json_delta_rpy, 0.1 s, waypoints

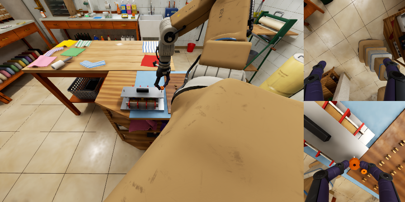R 239 -515 131, 0 0 -100, -41 -91 0, 21, tips 0 -19 145, 0 19 146. L 331 335 340, 0 0 -100, 0 -100 0, 126, tips 0 75 146, 0 -74 147. Base. Head -60 50. Camera 54 -68 566, 32 -55 -77, -87 -50 0

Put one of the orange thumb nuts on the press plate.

{"right": {"position": {"x": 0.0, "y": 0.2, "z": -7.0}, "rotation": {"roll": -0.1, "pitch": -0.1, "yaw": 0.0}, "grip": 0.05, "thumb": {"thumb_x": 0.0, "thumb_y": 10.0, "thumb_z": -3.5}, "index": {"index_x": 0.0, "index_y": -15.0, "index_z": -5.1}}, "left": {"position": {"x": 0.2, "y": 0.0, "z": 0.0}, "rotation": {"roll": 0.0, "pitch": -0.1, "yaw": 0.0}}, "base": {"forward": 0.2, "left": 0.2, "turn_left": 0.0}, "head": {"pan": 0.9, "tilt": -0.1}}
